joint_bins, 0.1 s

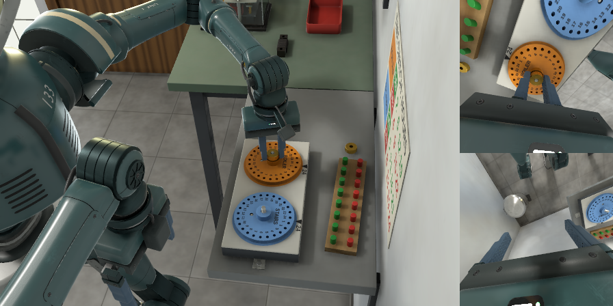R joints 102 34 -79 119 -73 100 -92, 344 -92 247, 0 0 -100, 0 100 0, 110. L joints 63 72 -70 116 -100 88 -21, 387 328 70, 0 0 -100, -90 -44 0, 25. Torso joints 415. Base. Camera 653 -405 885, -31 62 -72, 93 36 -9

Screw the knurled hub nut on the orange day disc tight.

128 128 128 128 128 128 128 255 128 128 128 128 128 128 87 30 128 128 128 128
